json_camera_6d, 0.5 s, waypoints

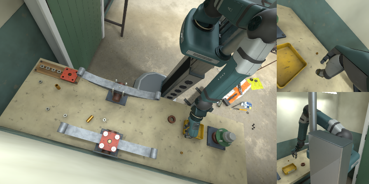R 277 231 813, -21 36 91, -7 92 -38, 13, tips 15 27 124, 15 66 125, 6 44 74. Base. Camera 866, 21 -36 -91
{"arm": {"position": [0.277, 0.231, 0.813], "rotation": [0.976, 0.146, 0.162, -0.074, 0.921, -0.382], "gripper": 0.013, "thumb": [0.015, 0.027, 0.124], "index": [0.015, 0.066, 0.125], "middle": [0.006, 0.044, 0.074]}, "base": [0.000, 0.000, 0.000]}

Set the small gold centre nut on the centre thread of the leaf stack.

{"arm": {"position": [0.267, 0.358, 0.818], "rotation": [0.977, 0.144, 0.157, -0.073, 0.920, -0.385], "gripper": 0.013, "thumb": [0.015, 0.027, 0.124], "index": [0.015, 0.067, 0.125], "middle": [0.007, 0.044, 0.073]}, "base": [0.000, 0.000, 0.001]}
